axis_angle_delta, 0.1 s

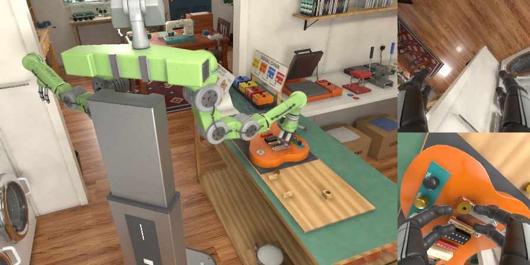R 475 -496 84, 3 13 -99, -97 26 0, 32, tips 19 -24 131, 18 24 131, -18 24 131, -18 -24 130. L 332 791 305, 49 23 -84, -87 19 -45, 126, tips 18 74 147, 18 -74 147, -18 -74 147, -18 74 147. Base. Camera -885 -552 966, 79 31 -52, 33 -94 -5

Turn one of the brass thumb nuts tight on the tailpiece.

right position: -0.2 -0.1 -0.2; rotation: -0.01 0.01 1.00 6.0; gripper: 3.2; thumb: 0.0 0.0 0.0; index: 0.0 0.0 0.0; middle: 0.0 0.0 0.0; ring: 0.0 0.0 0.0
left position: 0.0 0.0 0.0
base: 0.0 0.0 0.0
